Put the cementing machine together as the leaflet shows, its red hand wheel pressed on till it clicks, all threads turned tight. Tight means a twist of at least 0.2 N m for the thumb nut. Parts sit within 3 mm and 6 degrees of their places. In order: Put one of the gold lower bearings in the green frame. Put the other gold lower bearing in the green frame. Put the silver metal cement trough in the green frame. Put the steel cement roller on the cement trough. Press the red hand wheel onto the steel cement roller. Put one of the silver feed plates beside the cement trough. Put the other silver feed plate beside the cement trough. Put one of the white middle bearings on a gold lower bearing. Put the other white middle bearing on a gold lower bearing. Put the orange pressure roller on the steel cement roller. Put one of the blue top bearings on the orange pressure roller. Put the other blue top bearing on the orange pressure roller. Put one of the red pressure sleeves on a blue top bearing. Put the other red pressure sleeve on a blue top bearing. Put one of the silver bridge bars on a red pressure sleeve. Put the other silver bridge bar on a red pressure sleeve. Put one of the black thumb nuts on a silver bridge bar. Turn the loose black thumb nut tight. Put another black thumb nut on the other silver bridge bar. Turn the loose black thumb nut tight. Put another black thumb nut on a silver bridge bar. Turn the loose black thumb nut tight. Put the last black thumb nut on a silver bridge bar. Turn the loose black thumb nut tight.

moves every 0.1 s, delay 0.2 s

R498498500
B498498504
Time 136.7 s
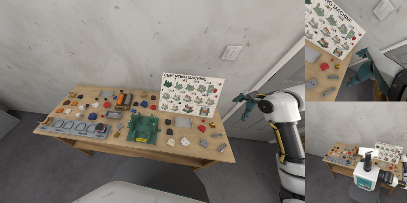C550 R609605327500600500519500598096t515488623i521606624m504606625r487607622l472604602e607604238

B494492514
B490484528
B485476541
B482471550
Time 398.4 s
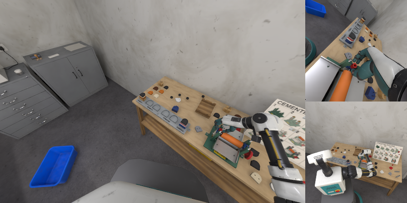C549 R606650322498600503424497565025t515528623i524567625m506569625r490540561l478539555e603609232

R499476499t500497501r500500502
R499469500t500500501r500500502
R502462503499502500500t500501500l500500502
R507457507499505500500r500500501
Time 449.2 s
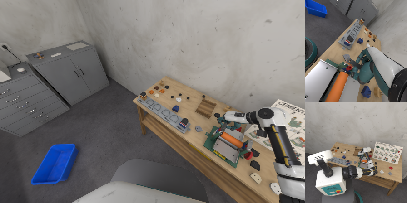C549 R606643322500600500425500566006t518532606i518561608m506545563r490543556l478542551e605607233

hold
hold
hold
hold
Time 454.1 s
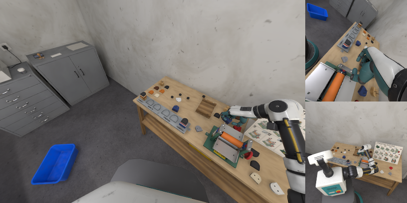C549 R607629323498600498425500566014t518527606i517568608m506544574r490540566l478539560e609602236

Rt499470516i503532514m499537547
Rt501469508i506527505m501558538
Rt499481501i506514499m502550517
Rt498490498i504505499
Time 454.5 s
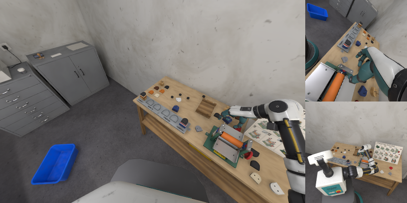C549 R607629323498600498425500566076t517498625i520601626m505576623r490540566l478539560e609602236

Rm500511499
hold
hold
B501501500
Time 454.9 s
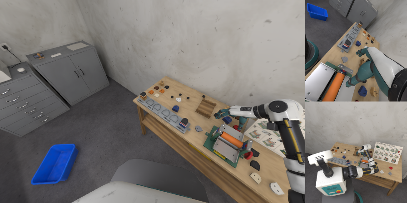C549 R607629323498600498425500566096t516488623i524606624m506606626r490540566l478539560e609602236

B505505500
B512512500
B520520500
B528527499
B534533499
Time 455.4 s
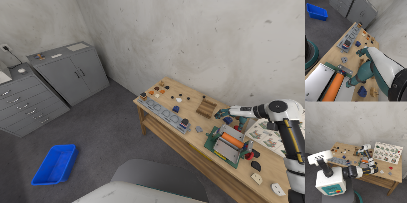C549 R606629324498600499425499566096t515488623i524606624m506606626r490540566l478539560e607602240

B539539499
B543543500
B547546499
B549547499
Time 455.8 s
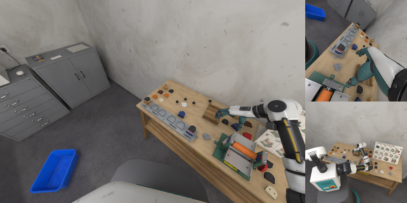C549 R606629323498600498425500566096t515488623i524606624m506606626r490540566l478539560e607602239

B550549499
B550550499
B548547499
B546545499
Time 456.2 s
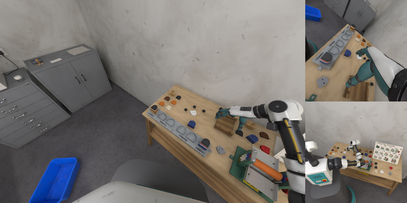C549 R606629323498600498425500566096t515488623i524606624m506606626r490540566l478539560e607602239

B541541499
B537537500
B532531500
B525524500
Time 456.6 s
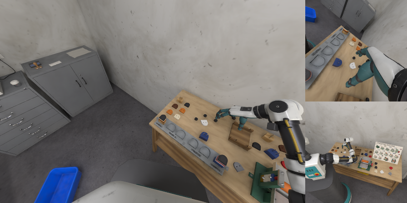C549 R607629322498600498425500566096t515488623i524606624m506606626r490540566l478539560e609601237

B517517499
B510510499
hold
hold
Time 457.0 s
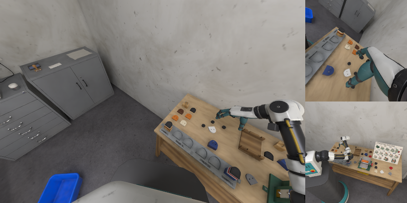C549 R607629322498600498425500566096t515488623i524606624m506606626r490540566l478539560e611601234

hold
hold
hold
hold
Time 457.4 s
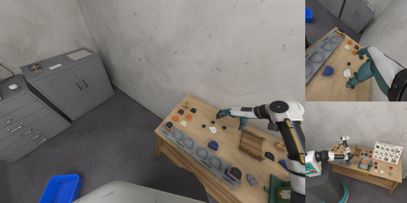C549 R607629323498600498425500566096t515488623i524606624m506606626r490540566l478539560e609602236

hold
hold
hold
hold
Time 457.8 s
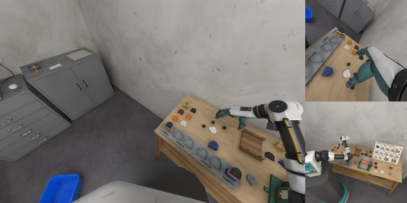C549 R607629323498600498425500566096t515488623i524606624m506606626r490540566l478539560e609602236

hold
R505515514500507500500t500512501i500490501m500493499
R512532528500515499500t500517501i500485501m500488499
R516544537501520499500i500486501m500488500
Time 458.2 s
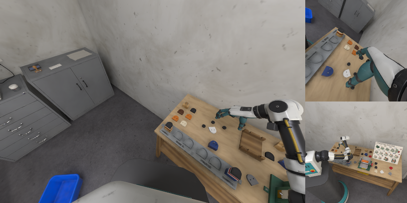C549 R607629323498600498425500566096t515488623i524606624m506606626r490540566l478539560e608603237

R517544538501520498500t499513500i500488500m500487500
R517543537501520498500t499514500i500488500m500487500
R517542536501520498500t500514500i500489500m500488500
R515536531501517498500t500506500i500489500m500488500
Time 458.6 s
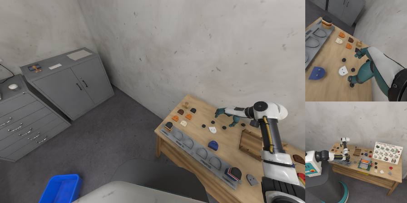C549 R613646336498600499443500582067t515507624i524587626m506590625r490540566l478539560e596612249

R512530526501514498500t500503500i500495500m500490500
R509521519501511498500t500502500i500496500m500495500
R506515513501508498500m500497500
R503507507t500503500i500497500
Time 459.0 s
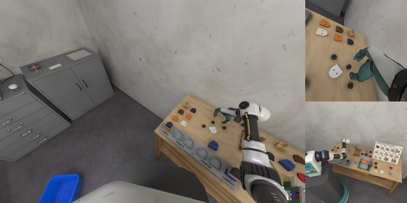C549 R619660348499600499462500593045t515517624i524576626m506576625r490540566l478539560e589612260

R500502503501502499500t501513498i499492499m500493499r500500498l501501498
Rt500505500i500497500m500498500r500500499l501500500
Rt500498500i500502500m500501500r500500501
Rr500500501l500500501
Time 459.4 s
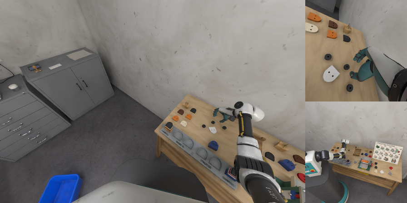C549 R621663351500600500468500595032t515524624i523570625m506572625r490540565l479539559e588612262

hold
hold
hold
R495512500
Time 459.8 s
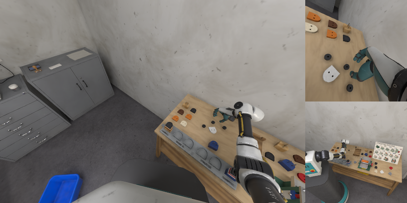C549 R621663351500600500468500595040t515519624i523574625m506574625r490540566l479539560e588612262

R493525501
R493531500
R496526500500500500500
R498519499
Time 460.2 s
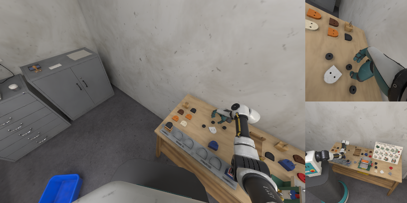C549 R619671351500600500468500595040t515519624i523574625m506574625r490540566l479539560e585613263

R499513499
R499507499
hold
hold
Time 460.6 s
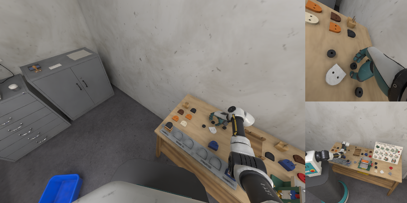C549 R619678351500600500468500595040t515519624i523574625m506574625r490540566l479539560e584612265

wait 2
Rt500506500i500494500m500495500
Rt500512500i500488500m500489500
Ri500488500m500489500
Rt500510500i500489500m500489500
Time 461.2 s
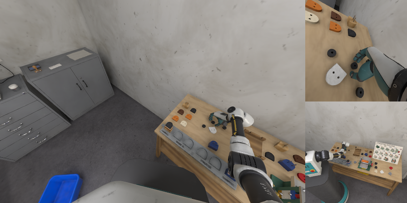C549 R619678351500600500468500595035t515522624i523572625m506572625r490540566l479539560e584613265

Rt500499500i500499499m500496500
Rt500497500i500500499
Rt501505498i499496498m500499499
Rt501513497i499493499m500497499r500500497l500500497
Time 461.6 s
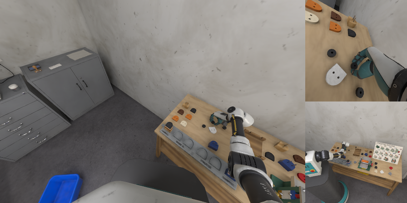C549 R619678351500600500468500595020t515528625i524563626m506562625r490540566l479539560e584613266

Rt501511498i499493499m500497499l501500497
Rm500496498r500500497
Ri499492498r500500497l501501497
Rr500500497
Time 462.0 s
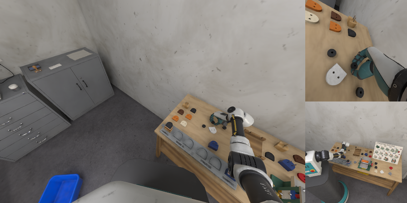C549 R619678351500600500468500595018t515529624i524563626m506562625r490540563l479539557e584613265

Rt501510497r500500497
Rt501511497r500500497l500500498
R499493500l500500498
R499483500r500501497l500500498
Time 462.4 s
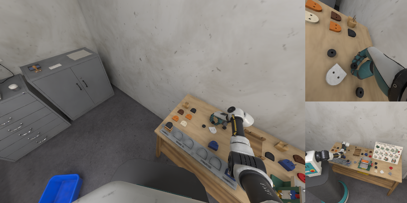C549 R619678351500600500468500595018t515529624i524562626m506561624r490540560l479540554e584613265

R500469499t502512497l500501498
R502457496i499492498
R508448493m500496499r499501499
R516445488t502513496i498491497l500501499
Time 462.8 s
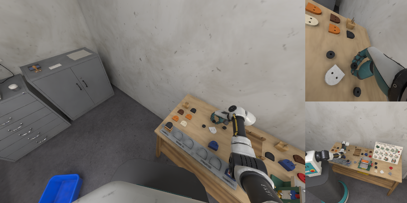C549 R619671351500600500468500595018t515529624i524562626m506561624r491541557l479541552e586613262

R522444485r499501499
R526444482r500501499
R526445482r500502499
R526445482
